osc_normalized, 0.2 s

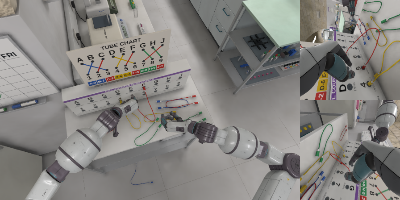R 750 -157 1052, 86 4 -50, -2 100 5, 17, tips 21 32 153, 23 84 155, 9 54 93. L 897 41 1052, 70 2 -72, -9 99 -7, 8, tips 22 -38 153, 23 -78 155, 9 -54 93. Base. Camera 427 47 2002, 42 -13 -90, -29 -96 0

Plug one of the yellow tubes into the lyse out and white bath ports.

[0.086, 0.237, -0.097, 0.000, 0.000, 0.000, 0.71, 0.000, 0.000, 0.000, 0.000, 0.000, 0.000, 0.000, 0.000, 0.000, 0.047, 0.096, -0.127, -0.009, 0.099, 0.057, 0.87, 0.000, 0.000, 0.000, 0.000, 0.000, 0.000, 0.000, 0.000, 0.000, 0.000, 0.000, 0.000]
